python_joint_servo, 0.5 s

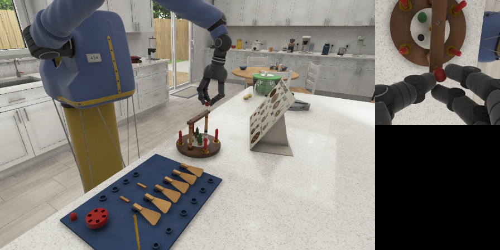R joints 118 -8 -117 85 -68 38 -10, 691 229 212, -14 -10 -98, -97 -17 16, 1, tips 0 -13 175, 15 18 178, -15 2 175. Torso joints 777. Base. Camera 1274 -555 530, -62 67 -42, 73 68 0
arm.servo_j([2.058, -0.145, -2.036, 1.476, -1.193, 0.668, -0.173])
arm.gripper.move(0.001)
arm.move_thumb(0.000, -0.013, 0.175)
arm.move_index(0.015, 0.018, 0.178)
arm.move_middle(-0.015, 0.002, 0.175)
torso.move(0.777)
base.move(0.000, 0.000, 0.000)

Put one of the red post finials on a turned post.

arm.servo_j([2.046, -0.137, -2.033, 1.487, -1.181, 0.645, -0.161])
arm.gripper.move(0.000)
arm.move_thumb(0.000, -0.006, 0.173)
arm.move_index(0.015, 0.004, 0.173)
arm.move_middle(-0.015, 0.002, 0.174)
